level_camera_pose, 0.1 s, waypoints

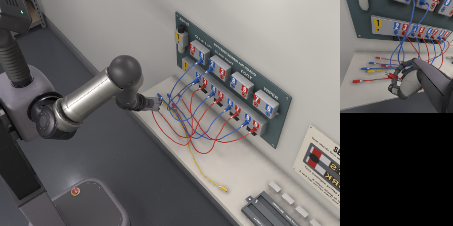R -116 1153 990, -12 84 53, 99 13 2, 1, tips 14 28 90, 18 46 91, 6 37 53, -9 36 47. Base. Camera 1269, -3 77 63, 100 4 0
R471788497488584553599513502001t500500500i500500500m500500500r500500500 B500500500

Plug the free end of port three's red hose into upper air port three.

R474778493501585553593519469000t502510495i500490494
